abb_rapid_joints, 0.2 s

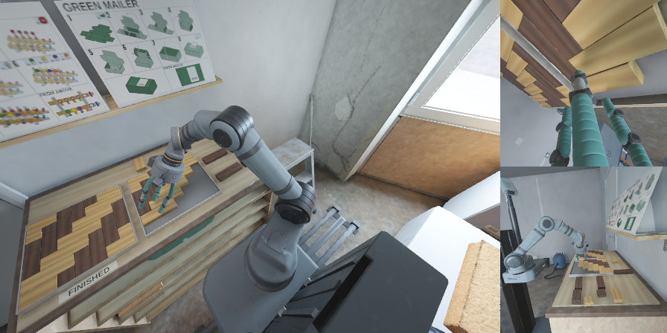R joints 69 -93 39 87 37 58 -27, 487 222 77, -3 66 -75, 3 -75 -66, 64. Torso joints 678. Base. Camera 2 121 660, 52 -41 -75, -62 -79 0
MoveAbsJ [68.9,-93.4,38.8,87.1,37.1,58.4,-27.4], vmax, fine, tool0;
g_MoveTo 63.7;
Set_torso [678.1];
Set_base [0.0,0.0,0.0];

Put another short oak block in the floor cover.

MoveAbsJ [67.9,-92.8,37.3,87.1,37.3,53.9,-19.1], vmax, fine, tool0;
Set_base [0.0,-0.2,0.0];
